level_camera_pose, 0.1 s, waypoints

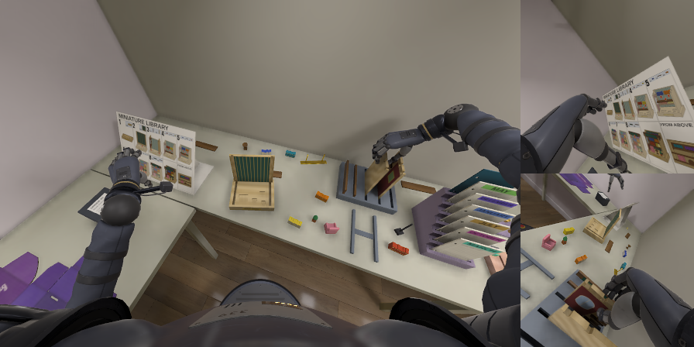R 468 490 442, 0 100 0, -98 0 21, 24, tips 15 28 125, 21 67 126, 4 66 125, -13 67 122, -28 69 109. L -397 454 375, -27 77 58, 32 64 -69, 96, tips 15 12 123, 21 -106 124, 4 -106 125, -13 -107 122, -28 -104 102. Base. Head 0 52. Camera 669, 0 79 62, 100 0 0
R617622361500600500402500521024t500500500i500500500m500500500r500500500l500500500 L401614344473577558532564431096t500500500i500500500m500500500r500500500l500500500 B500500500 E500500

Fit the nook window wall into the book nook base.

R617622361500600501402500522018t500504500i500494500m500496500r500495500l500496500 L401614344473576559532565431096 B500500501 E501499
